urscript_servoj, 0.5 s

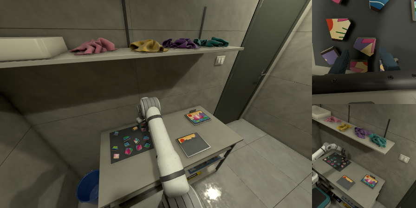R joints 5 61 70 -1 49 -19, 729 -56 62, 0 -1 -100, -25 97 -1, 61. Torso joints 484. Base. Camera 6 116 824, 76 -32 -56, -39 -92 0
servoj([0.0815, 1.0699, 1.2260, -0.0112, 0.8467, -0.3276])
rq_move(114)
set_torso([0.484])
set_base([0.000, 0.000, 0.0000])

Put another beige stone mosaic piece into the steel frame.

servoj([-0.0308, 1.2018, 0.9412, -0.0046, 0.9994, -0.2676])
set_base([0.000, 0.000, 0.0001])
